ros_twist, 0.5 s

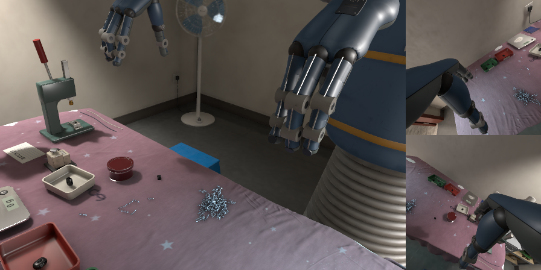R 513 -653 313, 0 0 -100, 100 0 0, 147, tips 26 -17 196, 34 167 198, 7 145 198, -22 156 195. L 597 -67 313, 0 0 -100, -100 0 0, 154, tips 26 17 196, 37 -167 198, 7 -168 200, -22 -169 194. Camera 1108 131 530, -67 -59 -45, -67 74 3

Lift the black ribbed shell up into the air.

right_twist: {linear: {x: 0.000, y: -0.001, z: 0.000}, angular: {x: 0.00, y: 0.00, z: 0.00}}
right_gripper: {position: 0.110}
right_thumb: {thumb_x: 0.000, thumb_y: 0.000, thumb_z: 0.000}
right_index: {index_x: -0.009, index_y: 0.000, index_z: -0.001}
right_middle: {middle_x: 0.007, middle_y: -0.096, middle_z: -0.128}
right_ring: {ring_x: 0.008, ring_y: -0.125, ring_z: -0.164}
left_twist: {linear: {x: 0.000, y: 0.000, z: 0.000}, angular: {x: 0.00, y: 0.00, z: 0.00}}
left_gripper: {position: 0.154}
left_thumb: {thumb_x: 0.000, thumb_y: 0.000, thumb_z: 0.000}
left_index: {index_x: 0.000, index_y: 0.000, index_z: 0.000}
left_middle: {middle_x: 0.000, middle_y: 0.000, middle_z: 0.000}
left_ring: {ring_x: 0.000, ring_y: 0.000, ring_z: 0.000}
